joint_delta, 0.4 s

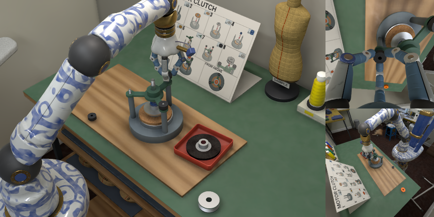R joints 27 38 46 72 -26 81 -141, 588 0 968, 0 1 -100, -93 37 0, 24, tips 0 -19 146, 18 10 146, -18 10 146. Torso joints 427. Base. Camera -227 -881 1872, 50 56 -66, 71 -70 -5

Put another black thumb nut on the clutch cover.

R493507497489496504500484t500512494i487491493m515490492 B500500500
